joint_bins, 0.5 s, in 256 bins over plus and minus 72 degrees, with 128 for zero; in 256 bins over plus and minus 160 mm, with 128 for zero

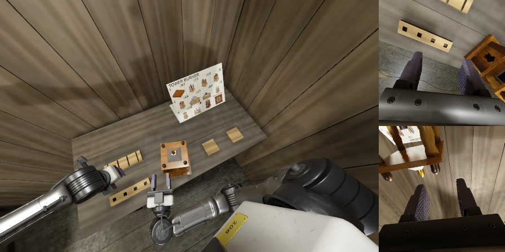R joints 1 -4 -67 106 -93 -102 -110, 321 17 1078, 82 -57 -4, 57 82 0, 46. L joints 100 39 -123 124 68 -63 90, 440 167 1093, 21 0 -98, -1 -100 0, 60. Torso joints 515. Base. Head -40 63. Camera 208 -40 1644, 35 -29 -89, -65 -76 0

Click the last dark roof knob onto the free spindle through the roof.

136 120 116 116 130 107 130 255 128 128 128 128 128 128 128 255 129 128 128 128 128 128
